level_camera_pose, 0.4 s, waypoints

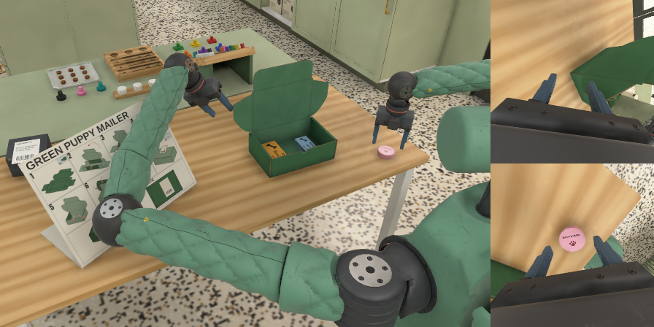R 478 857 1187, 0 100 0, 94 0 -34, 78. L -75 750 1212, 54 81 23, 84 -49 -24, 58. Base. Camera 910, 0 62 78, 100 0 0
R620714547500600500594500466078 L481688553554581523584451476058 B500500500

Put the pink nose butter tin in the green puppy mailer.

R619723547500600500594500466078 L481687553554581523584451476058
